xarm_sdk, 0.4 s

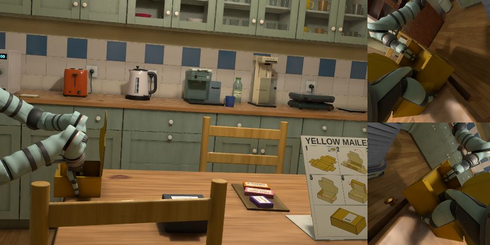R 566 -130 19, 20 -6 -98, -9 99 -8, 3, tips 13 31 103, 17 47 104, 3 47 103. L 545 89 16, 19 2 -98, -8 100 1, 4, tips 13 -32 103, 18 -48 104, 4 -49 104. Base. Camera 738 -1514 460, 11 98 -14, 99 -10 8
right.set_servo_cartesian([565.5, -130.1, 19.0, -175.1, 11.1, -174.0])
right.set_gripper_position(34)
right.move_thumb(13.0, 31.3, 103.5)
right.move_index(16.9, 46.8, 103.9)
right.move_middle(3.4, 47.3, 103.0)
left.set_servo_cartesian([544.9, 88.9, 15.8, 179.6, 11.0, -175.3])
left.set_gripper_position(45)
left.move_thumb(13.4, -31.6, 102.8)
left.move_index(17.6, -48.2, 104.3)
left.move_middle(3.5, -48.8, 103.9)
base.move(0.0, 0.0, 0.0)

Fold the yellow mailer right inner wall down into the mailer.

right.set_servo_cartesian([565.7, -131.3, 9.0, -174.9, 10.7, -174.0])
right.set_gripper_position(0)
right.move_thumb(16.1, 58.1, 89.9)
right.move_index(16.1, 29.7, 95.9)
right.move_middle(4.2, 41.0, 100.0)
left.set_servo_cartesian([544.7, 88.1, 16.4, 179.5, 11.0, -175.2])
left.set_gripper_position(0)
left.move_thumb(13.3, -37.2, 101.0)
left.move_index(17.2, -42.1, 102.7)
left.move_middle(3.8, -46.8, 103.3)
